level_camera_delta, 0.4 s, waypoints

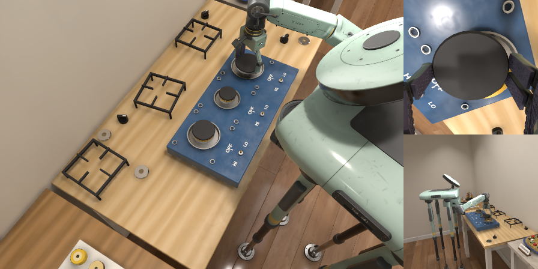R 172 851 807, 0 100 -1, -57 0 82, 94. Base. Camera 983, 0 87 50, 100 0 0

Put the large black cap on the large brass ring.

R509510531501500500495 B500500500
